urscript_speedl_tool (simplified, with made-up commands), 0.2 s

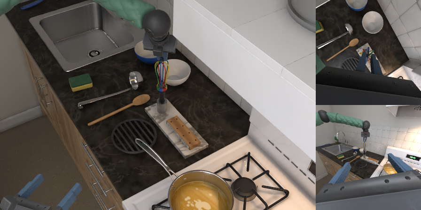R -244 792 521, 45 10 89, 87 -28 -41, 110. L 10 896 1138, 8 93 37, 98 0 -22, 14. Camera 1192, 0 71 70, 100 1 0

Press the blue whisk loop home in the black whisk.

right: speedl(in_tool([0.000, 0.000, 0.000, 0.00, 0.00, 0.00]), a=5)
right: rq_move(0)
left: speedl(in_tool([0.004, -0.002, -0.001, 0.00, 0.00, 0.00]), a=5)
left: rq_move(222)
